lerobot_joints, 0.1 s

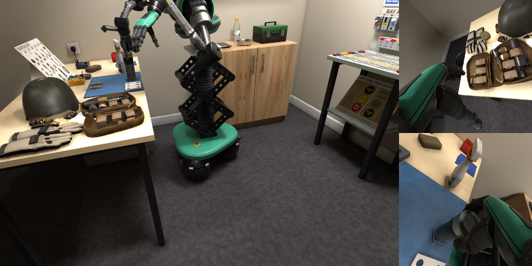R joints 111 -1 -111 80 99 -107 168, 454 7 910, 0 1 -100, -3 -100 -1, 58, tips 16 11 125, 24 84 125, 6 85 126, -10 43 56, -22 42 50. L joints 3 47 49 134 45 -114 26, 346 478 1031, 0 1 -100, -85 -53 -1, 96, tips 15 12 123, 21 -106 124, 4 -106 125, -12 -107 122, -28 -104 102. Torso joints 229. Base. Camera 377 1552 1207, -19 -84 -51, -97 25 -5
{"right_j1.pos": 110.9, "right_j2.pos": -1.3, "right_j3.pos": -111.3, "right_j4.pos": 79.9, "right_j5.pos": 99.4, "right_j6.pos": -107.5, "right_j7.pos": 167.7, "right_grip.pos": 61, "right_thumb_x.pos": 15.6, "right_thumb_y.pos": 11.4, "right_thumb_z.pos": 124.6, "right_index_x.pos": 23.7, "right_index_y.pos": 84.5, "right_index_z.pos": 125.5, "right_middle_x.pos": 5.8, "right_middle_y.pos": 84.9, "right_middle_z.pos": 125.7, "right_ring_x.pos": -9.9, "right_ring_y.pos": 43.1, "right_ring_z.pos": 55.8, "right_little_x.pos": -21.9, "right_little_y.pos": 41.8, "right_little_z.pos": 50.4, "left_j1.pos": 2.8, "left_j2.pos": 46.6, "left_j3.pos": 48.7, "left_j4.pos": 133.6, "left_j5.pos": 44.9, "left_j6.pos": -114.2, "left_j7.pos": 25.6, "left_grip.pos": 100, "left_thumb_x.pos": 15.1, "left_thumb_y.pos": 12.0, "left_thumb_z.pos": 123.1, "left_index_x.pos": 21.1, "left_index_y.pos": -105.7, "left_index_z.pos": 124.2, "left_middle_x.pos": 4.0, "left_middle_y.pos": -106.2, "left_middle_z.pos": 125.3, "left_ring_x.pos": -12.5, "left_ring_y.pos": -106.9, "left_ring_z.pos": 121.5, "left_little_x.pos": -28.1, "left_little_y.pos": -104.4, "left_little_z.pos": 102.2, "t1.pos": 229.5, "forward.pos": 0.0, "left.pos": 0.0, "turn_left.pos": 0.0}

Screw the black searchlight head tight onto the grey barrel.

{"right_j1.pos": 111.0, "right_j2.pos": -1.3, "right_j3.pos": -111.2, "right_j4.pos": 79.9, "right_j5.pos": 99.4, "right_j6.pos": -107.6, "right_j7.pos": 167.6, "right_grip.pos": 70, "right_thumb_x.pos": 15.6, "right_thumb_y.pos": 5.4, "right_thumb_z.pos": 124.6, "right_index_x.pos": 23.7, "right_index_y.pos": 88.5, "right_index_z.pos": 125.5, "right_middle_x.pos": 5.8, "right_middle_y.pos": 88.9, "right_middle_z.pos": 125.7, "right_ring_x.pos": -9.9, "right_ring_y.pos": 41.1, "right_ring_z.pos": 58.8, "right_little_x.pos": -21.9, "right_little_y.pos": 40.8, "right_little_z.pos": 53.4, "left_j1.pos": 2.8, "left_j2.pos": 46.6, "left_j3.pos": 48.6, "left_j4.pos": 133.6, "left_j5.pos": 44.9, "left_j6.pos": -114.2, "left_j7.pos": 25.6, "left_grip.pos": 100, "left_thumb_x.pos": 15.1, "left_thumb_y.pos": 12.0, "left_thumb_z.pos": 123.1, "left_index_x.pos": 21.1, "left_index_y.pos": -105.7, "left_index_z.pos": 124.2, "left_middle_x.pos": 4.0, "left_middle_y.pos": -106.2, "left_middle_z.pos": 125.3, "left_ring_x.pos": -12.5, "left_ring_y.pos": -106.9, "left_ring_z.pos": 121.5, "left_little_x.pos": -28.1, "left_little_y.pos": -104.4, "left_little_z.pos": 102.2, "t1.pos": 229.5, "forward.pos": 0.1, "left.pos": -0.2, "turn_left.pos": 0.0}
